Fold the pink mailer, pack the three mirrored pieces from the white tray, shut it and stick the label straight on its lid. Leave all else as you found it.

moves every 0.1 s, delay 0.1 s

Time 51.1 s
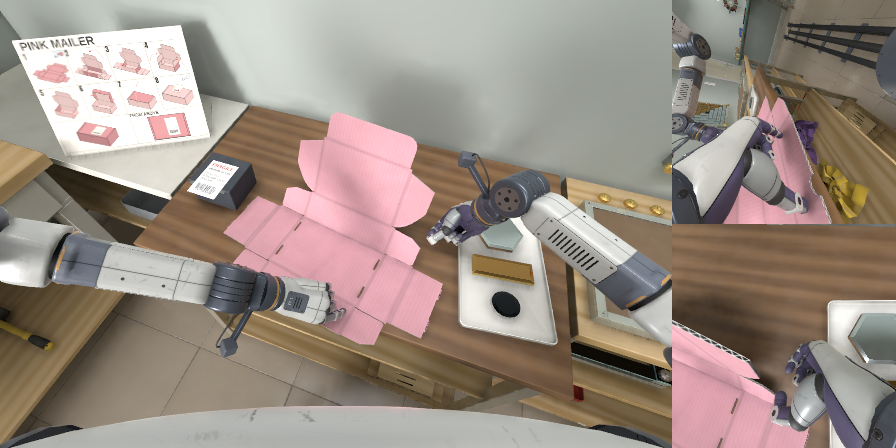C555 R553651348431568474536562570016t517525607i517569607m506544574r490540566l479539559e619600270 L493661315521585549408501539067t515510623i516400625m506456574r490460566l479461560e391576299 E500555

hold
Lt504497501
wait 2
Re497505498 Lt503497501
Re491514495
R499501500e486520493
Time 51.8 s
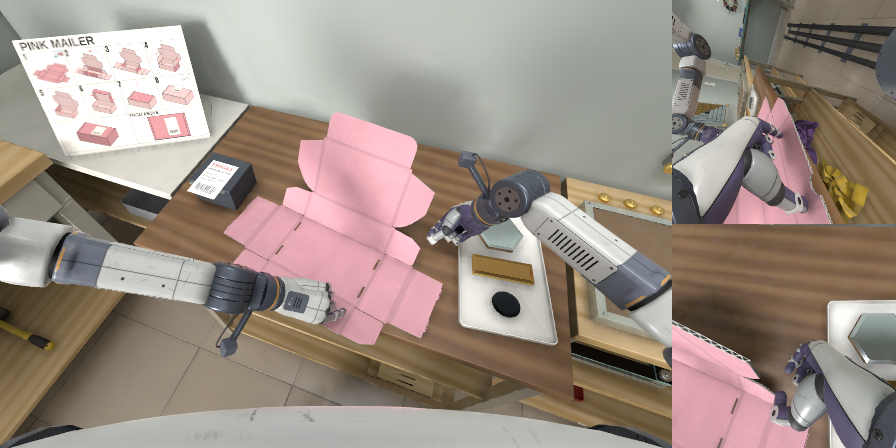C555 R553651348431568474536562570016t517525607i517569607m506544574r490540566l479539559e618601270 L492661315521585549408501539067t515510623i516400625m506456574r490460566l479461560e391576299 E500555

Re484522493 Lt503498500
Re482521493 Lt503499500i502509502
Re480521493
R498500499501501499500t501505500i501495501e483518493
R493500495502504498500e490513490
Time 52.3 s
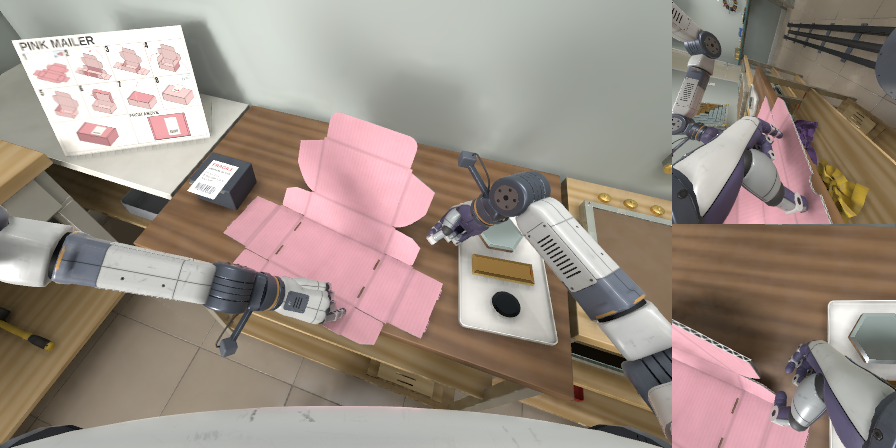C555 R553651348431568474536562570016t517525607i517569607m506544574r490540566l479539559e610612266 L492661315521585549408501539066t515509623i515400625m506456574r490460566l479461560e391576299 E500555

R488502493502504498500 Lt504499500
R486508494501502499500i500494500
R486513496t500501500i500494500
R488512497t500501500i500494500
R491508498t500503500i501494500
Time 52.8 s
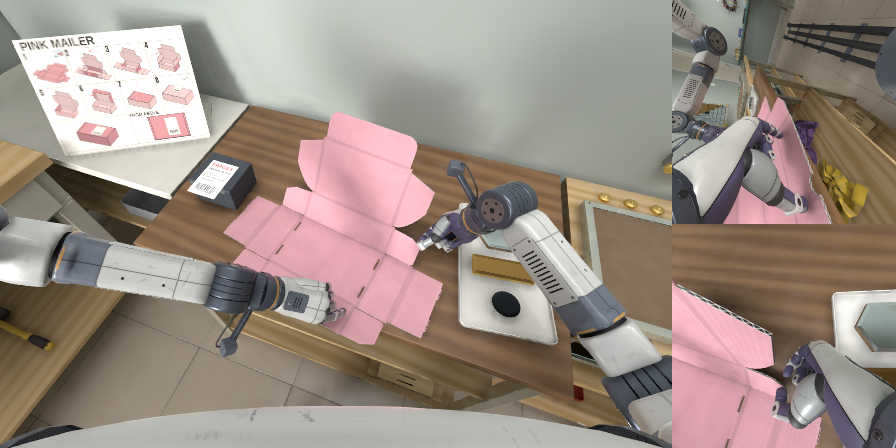C554 R547654345432570479540560569007t518530607i518561608m506544574r490540566l479539559e605617263 L492661315521585549408501539067t515510622i515400625m506456574r490460566l479461560e391576299 E500555

R495505499t500504500i501494500
R497504500i501494499
R498503500t500504500i501495499
R498502500
Rt500504500
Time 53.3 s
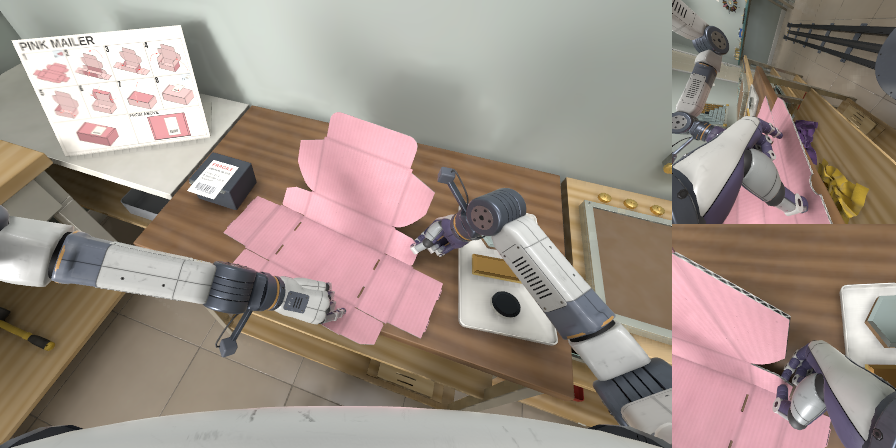C555 R545657345432570479540560570000t518534607i519553608m506544574r490540566l479539559e604618262 L492661315521585549408501539067t515510622i515400625m506456574r490460566l479461560e391576299 E500555

R500501504500499500500t500501499i499500500 L500505502500498501500i503508502
R501500511500495500500t501504497i501495497m500500499 L506505502500494501500
R502500520500491500500t501509494i502490493m500500497r500500497l500500498 L512506504500490501500
R503501526500488500500t502514491i503486490 L516506505500487502500
R502501532500486500500m500500497r500500497l501500497 L520506507500485502500
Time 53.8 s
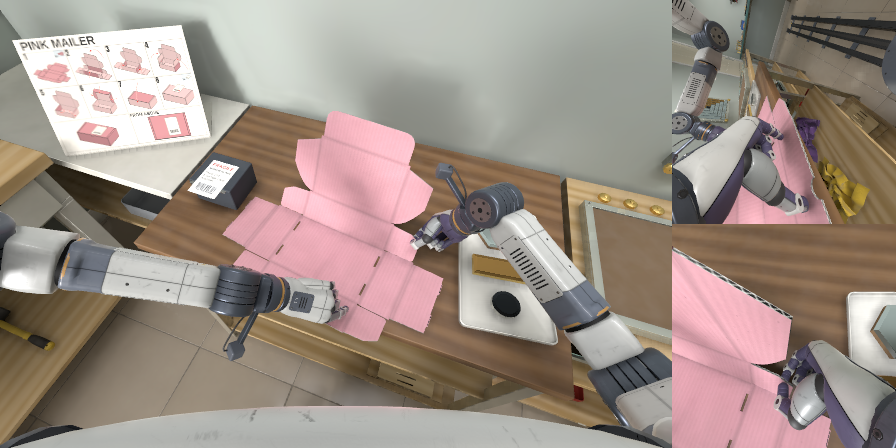C554 R545657350434570473533560573000t518537606i520551607m506544572r490540564l479539558e602617270 L496661316517585550405501530065t516510622i516404626m506456574r490460566l479461560e393584297 E500555

R500501537500483500500t502515491i503486490m500500497r500500497 L524506509500482502500i503503501
R497500540500482500500m500500497l501501498 L525506511500480502500i503501500
R494500539500483500500m500500497r500500497l500500498 L522507513500481502500i503500500
R492500537501485500500m500500497l500500498 L518507515500483502500i503499500
R490500534501486500500m500500497r500501497l500500498 L515507516500484502500i503499500
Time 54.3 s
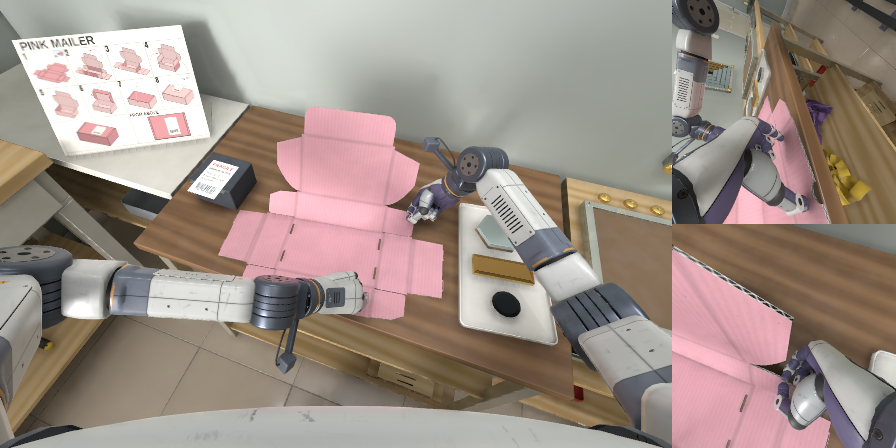C554 R544657366444569455511560579000t518537606i519551608m507544568r490540561l479540555e592610289 L507661320502585553400501503063t517510623i515406626m506456574r490460566l479461560e402598294 E500555

R489501532500488500500 L511507517500486502500
R488501530500489499500m500500497r500501498l500501498 L507507518499488502500i503498500
R488501526500491499500 L503507518499490501500
R488501521500494500500m500501498r499501498 L499507516500493501500e508502503
R491501517501497500500 L497507513500495502500
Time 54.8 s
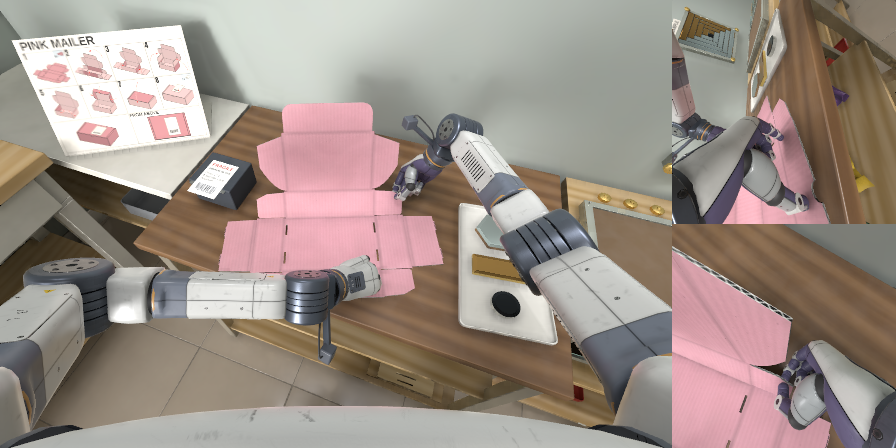C554 R538657382455569444493560580000t518537606i519551608m507544564r490541557l479540552e573595309 L512661328490585552402501480063t517509623i516405626m506456574r490460566l479461560e412605294 E500555

R494501512501498499500m500501499r500501499l500501499e460454524 L496507511i503498500
R497501505e476474514 L497507507499498501500
Ri503485489r500502499e493493504 L497507504
hold
hold
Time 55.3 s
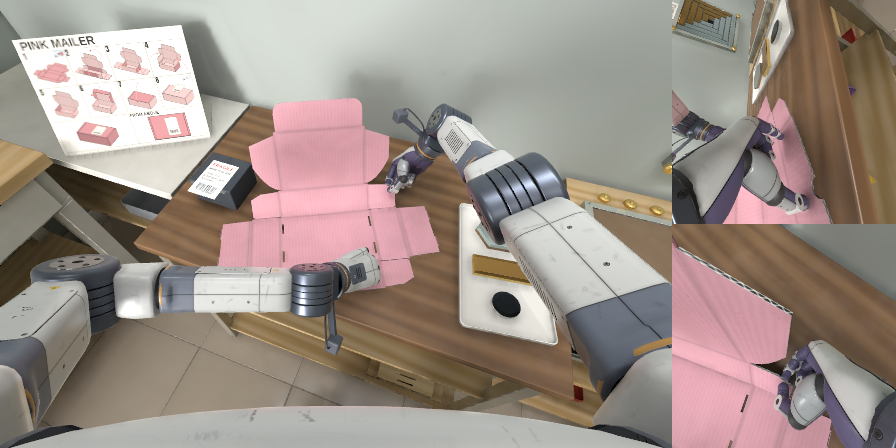C554 R535657386457570443490559580000t518537606i519551608m507545563r490542556l478542551e560581318 L512661331487585551403501475064t517508623i516403626m506456574r490460566l479461560e413605296 E500555

Li502499500
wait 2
Li502498500
hold
Li502498499
Li502498499
Li502497499
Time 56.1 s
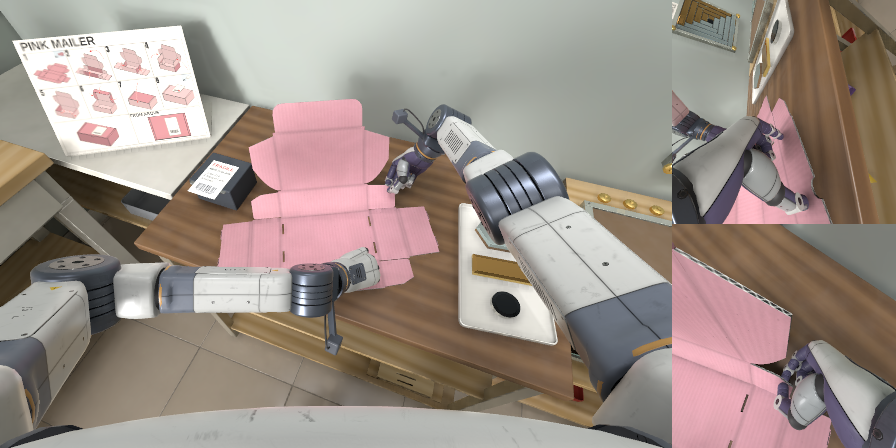C554 R535657386457570443491559580000t518537606i520551608m507545563r490543556l478542551e560580318 L512661331487585551403501475064t516508623i516403626m506456574r490460566l479461560e413605296 E500555

hold
Li501499500
Li502500500
hold
L498506502i502501501
hold
Li502503501
Li502502501
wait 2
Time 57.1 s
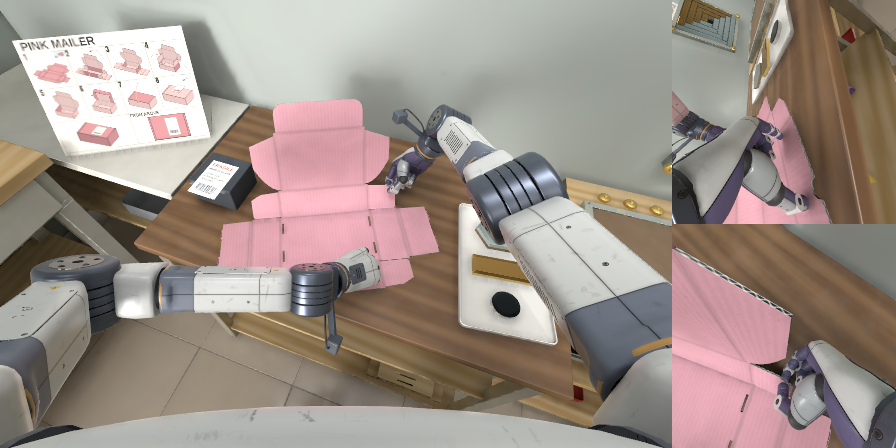C554 R535657386457570443491559580000t518537606i520551608m507545563r490543556l478542551e560581318 L512661331488585551403501476064t516509623i515403626m506456574r490460566l479461560e413605296 E500555

Li502501500
Li502500500
hold
Li502500500
Rt501514492 Li502500500
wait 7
Li501501500
hold
hold
Li502502501
Li502504501
R500500502e504505498
R501498505503500501500e513516495
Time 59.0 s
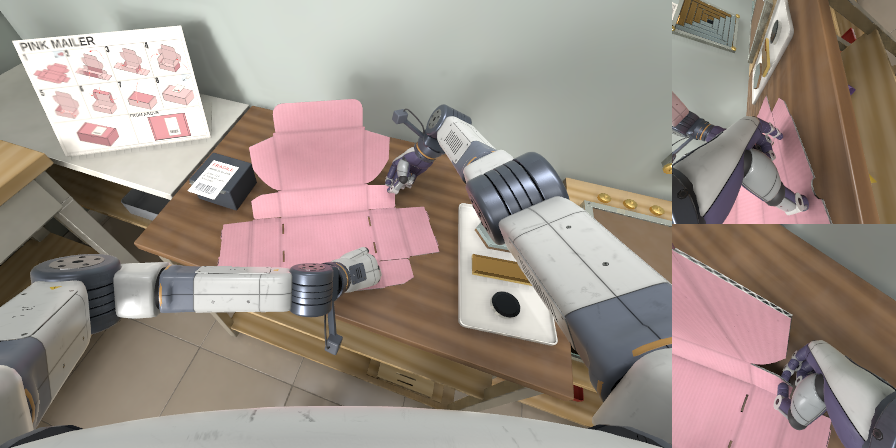C554 R535657386457570443491559580000t518537606i520551608m507545563r490543556l478542551e560580318 L512661331488585551403501476065t516509623i515403625m506456574r490460566l479461560e413605296 E500555

R501494503505499501500e528533484 Li502504501
R501491498505500501500e533536479 Li502505502
R501491495505500501500 L498505501
R500490497506500501500
R500485495509500501500
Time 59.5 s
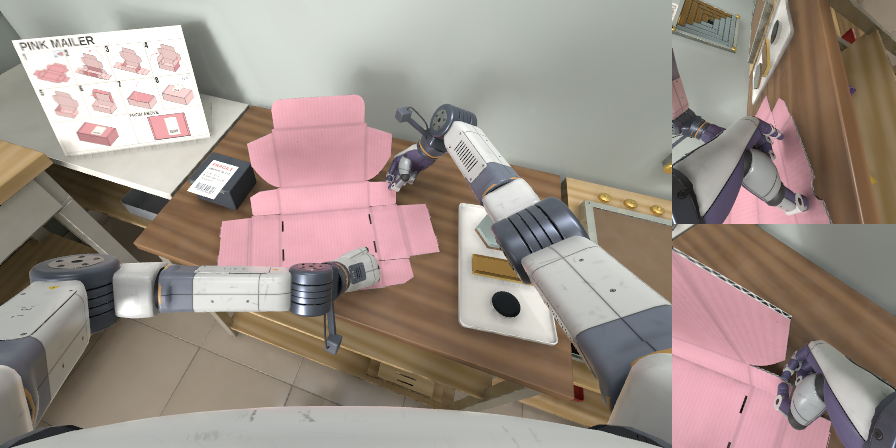C554 R535653386457575449490552585000t518537607i520550608m507545563r490543556l478542551e572594310 L512661332488585551403501476064t516509623i516403626m506456574r490460566l479461560e413604296 E500555

R501479491514500502500 L497505501
R502475489516500502500 Li501503500
R502471486519500503500 Li501502500
R502467480524499503500 Li501501500
R503465474526499503500 Li502501500
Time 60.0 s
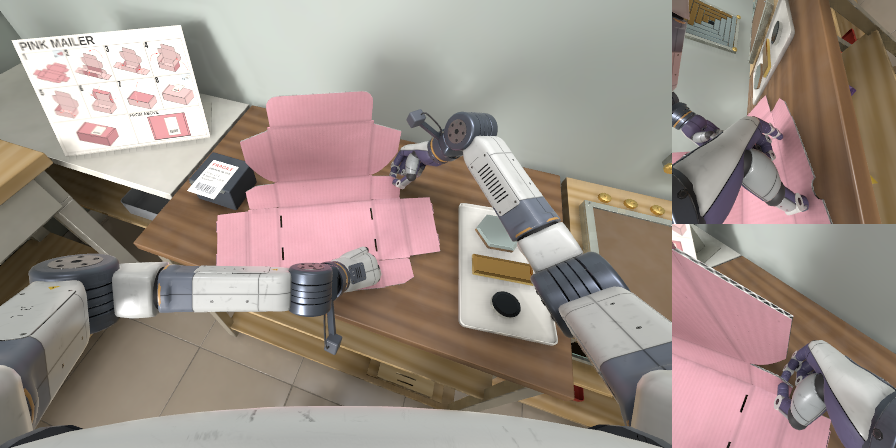C555 R536641381455585473489525596000t518537607i520550608m507545563r490543556l478542551e587606296 L512661331488585551403501476064t516509623i515403626m506456574r490460566l479461560e413604296 E500555

R504464468528500504500
R504468466527500504500
R503476470523499503500 Li503503501
R501485480515499502500 Li503504502
R499497497502499501500 Li503505502
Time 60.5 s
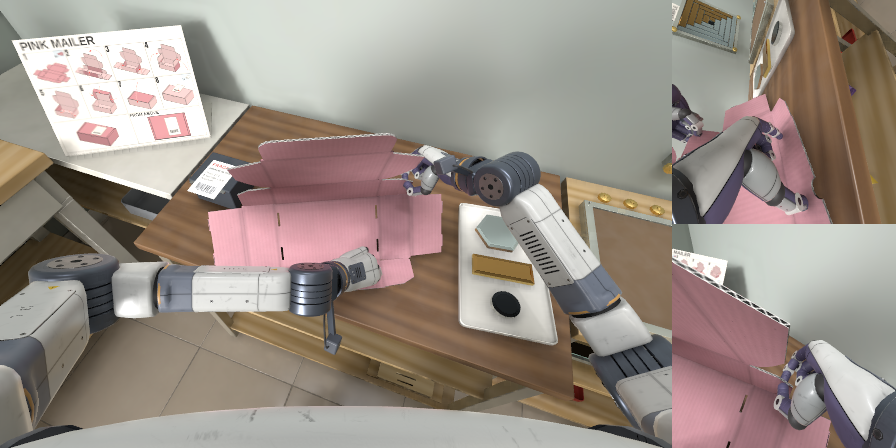C554 R538626366451586514489478597000t518537607i520550608m507545563r490543556l478542551e604615270 L512661332488585552403501476064t516508623i515402625m506456574r490460566l479461560e413604296 E500555

R498509515490499500500 L498505502
R497520529479500498500 L498501502i502504501
R496528536473500497500 L498496501
R496533535471500497500 L498490499t500501500
R496535530472500497500 L499485498t497503500i500502500
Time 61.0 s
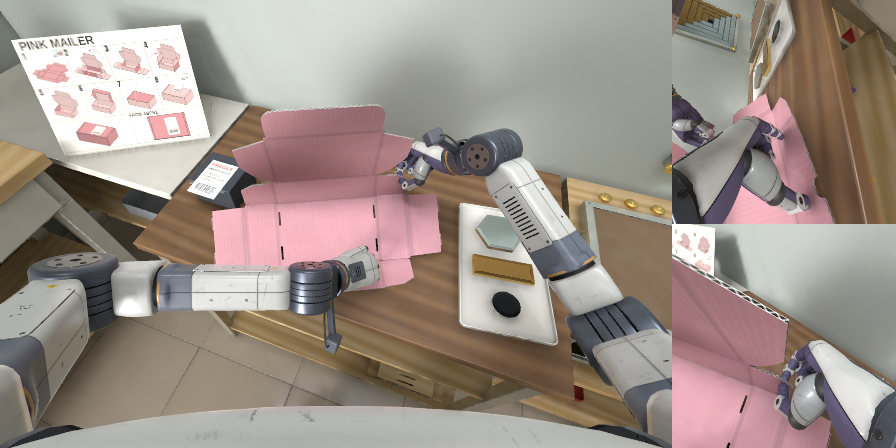C555 R536636377453586483488513598000t518537607i520550608m507545563r490543556l478542551e594610287 L511659331487585551403500475063t519509623i517406627m506456574r490460566l479461560e412604296 E500555

R497532522476500497500 L499484497i499494498
R498528515480500497500 L497487497i498490497
R499528513482500497500 L497488497t499501500i499490497
R499524511485500498500i503485488 L495489498
R500519507489500498500 L492491499
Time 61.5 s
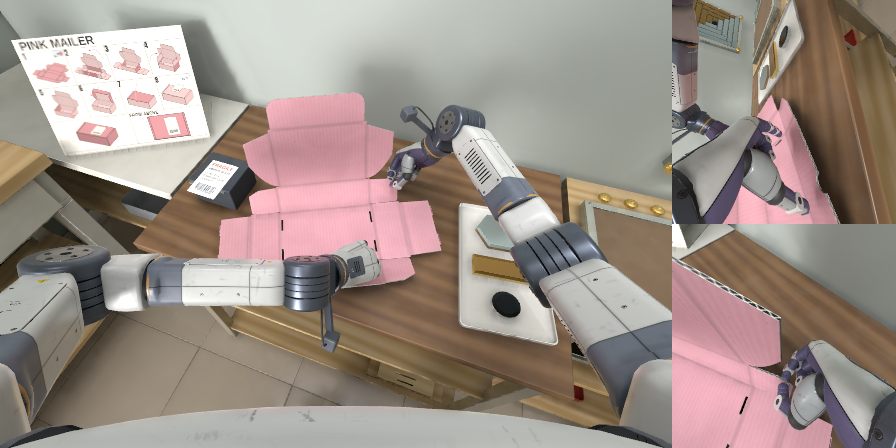C555 R535650385456577454488546588000t518537607i520550608m507545563r490543556l478542551e579600304 L510652330487585551403500475071t516512623i516396624m506456574r490460566l479461560e411602297 E500555

R501515505492501498500 L490493499
R501513505493501498500 L490494498
R500510501494500499500e460456526 L491495498
R500506498496500499500e472468515 L494497500
hold
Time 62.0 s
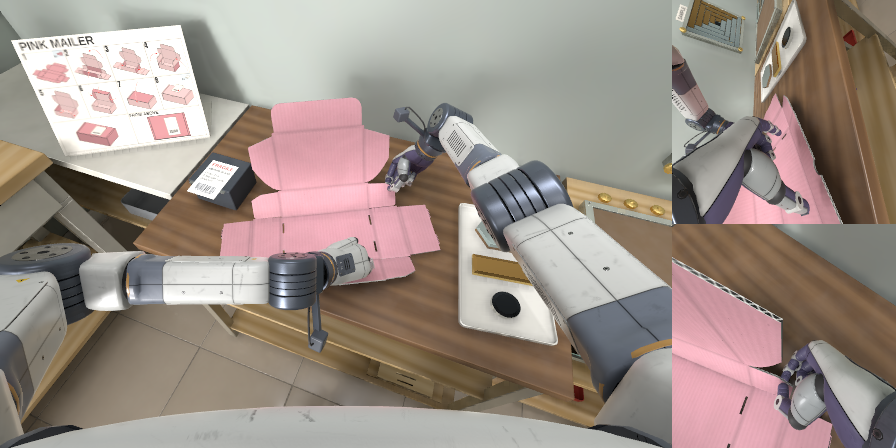C555 R535656386457570443489559580000t518537607i520550608m507545563r490543556l478542551e562583316 L505649329487585551403500475072t516512623i516395623m506456574r490460566l479461560e406599296 E500555

hold
hold
hold
hold
L499500499
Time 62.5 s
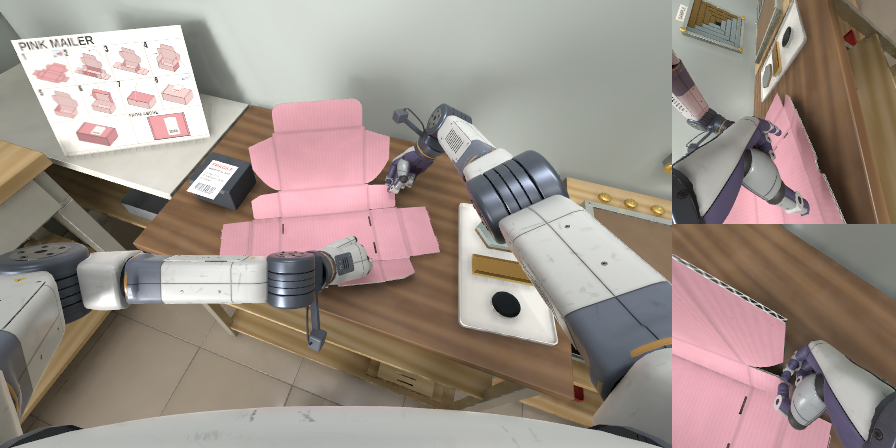C555 R535657386457570443490559580000t518537607i520550608m507545563r490543556l478542551e559580318 L505648329487585551403500475072t516512623i516395623m506456574r490460566l479461560e406599296 E500555

L499500499
hold
hold
hold
hold
hold
hold
hold
hold
hold
hold
hold
hold
hold
hold
hold
hold
hold
hold
hold
hold
hold
hold
hold
hold
Ri503485487
hold
hold
hold
hold
hold
hold
hold
hold
hold
hold
hold
hold
hold
hold
hold
hold
hold
hold
hold
hold
hold
hold
hold
hold
hold
Rt502514493
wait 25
Ri504484486
hold
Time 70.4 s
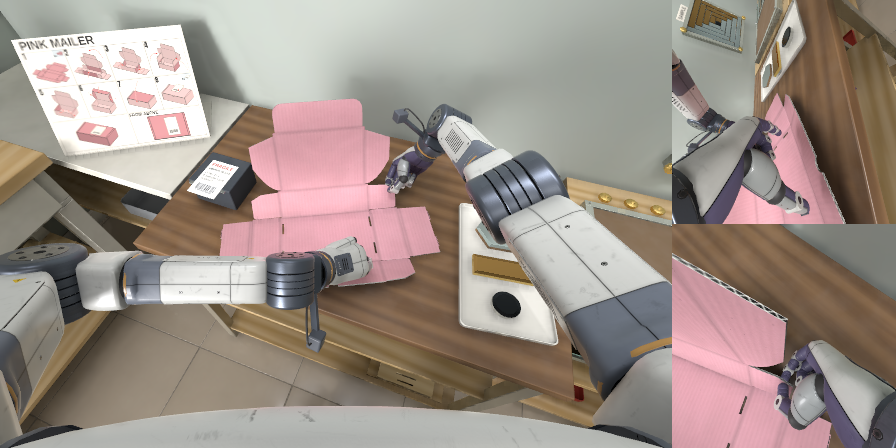C555 R535657386457570443490559580000t518537607i520550608m507545563r490543556l478542551e560580318 L505649329487585551403500475072t516512623i516395623m506456574r490460566l479461560e405599296 E500555

hold
hold
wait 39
R500500501501500500500t500508497i502490493e507509496 L489502504498501499500t499484502i499515501
R501500502503500500500t500501500i500499500e515520493 L478504508496502497500t499483499i499519495
R503499503505500501500t500498500i500502500e522525488 L472504509494502496500t500484497i500518493
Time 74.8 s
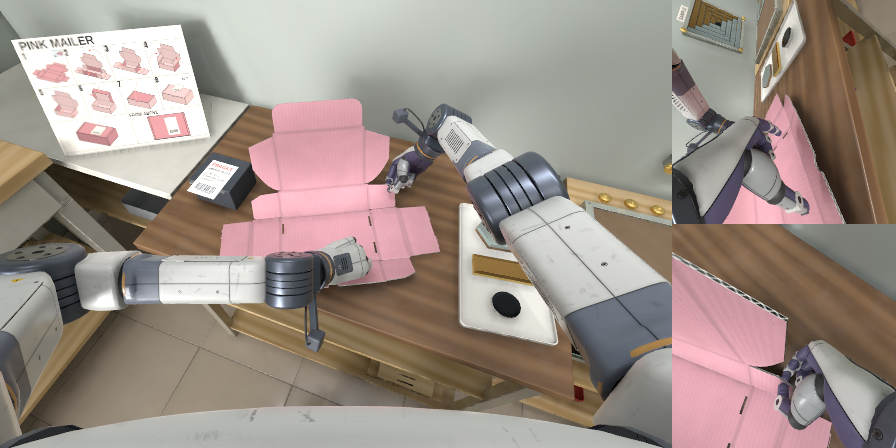C555 R535657386457570443490559580000t517537607i519550608m507545562r490543556l478542551e560582317 L503649330487586550403500476068t515510623i516398624m506456574r490460566l479461560e404598295 E500555

R506496504507500501500t500495500i499504500 L472504509494502496500t500489490i501514484
R511493505510500501500t500492500i498513500m500500502r500499502l500499501 L472504509494502497500t501489484i500504492
R517491505513498502500t498481500i497522499m500499506r500498504l500499504 L473504509494502497500t500493489i500503492
R520493497514491503500t498483501i497523499m500498507r500496505l500499503 L473504509494502497500t500495492i500501497
R520496488514483504500t498489500i498515499m500499508r500498506l501499505 L473504509494503497500t500496500i501505499m500500499r500500499l500500499e482475497
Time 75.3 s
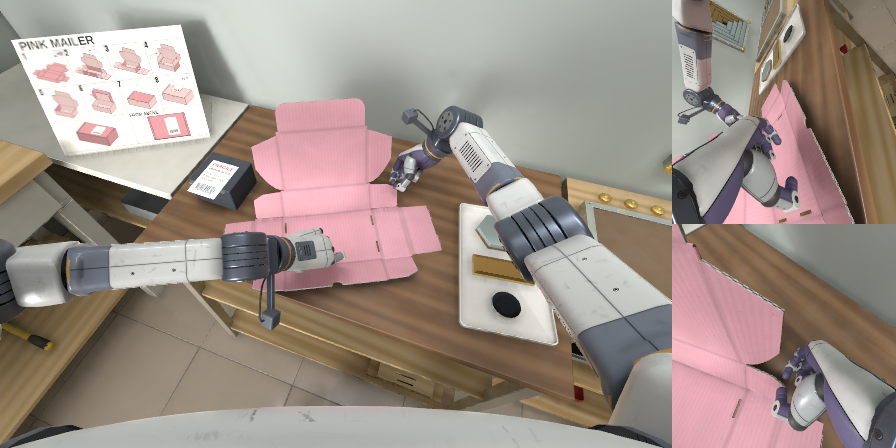C555 R540655389457578454488545588012t517527607i518563608m507545565r490542557l478541552e574594309 L489651334495591541402504479033t516486610i515420610m506456574r490460566l479461560e390588291 E500555

R517498484513478504500t500497500m500500506r500500504 L473504509494503496500t500499498i500501499m500500501r500500501l501500500e485473499
R515499484513477504500r500501503l500500503 L473504509494502496500t501495499i501505498m500500499r500500499l500500499e487472500
R512500485513477504500t501500499r500500502l500500502 L473504509494502497500t500491498i501508497m500500497r500500497l501500497e490472502
R510502486513478503500r500500502 L474504508494502497500t500501499i500499500m501500500r500500501l500500501e494469506
R507502489511482503500m500500501r500500502 L479503507495502497500m500500501r500500501l500500501e499471509
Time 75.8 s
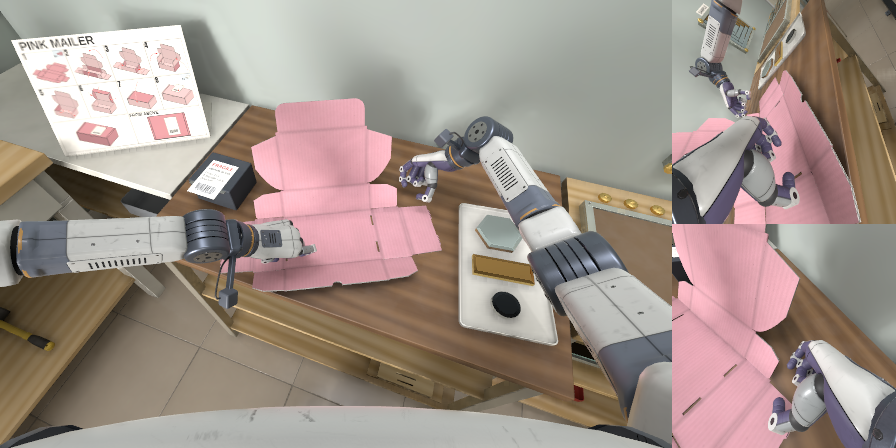C555 R550654381469587462449519584029t516516607i516578607m507544573r490540564l478540558e587602299 L473654339503595530402508484021t516478607i517428606m506456572r490460564l479461558e382570291 E500555

R504502492509485502500l501500501 L482503506496501498500t500506500i499494501e501474509
R504503492507487502500 L484503505496501498500e501482506
R504502491508485502500l500499501 L482503507496501498500e496497496
R504503489511481503500 L477503509495502498500e490517483
R504503488513479503500 L474504508494502497500e488525477
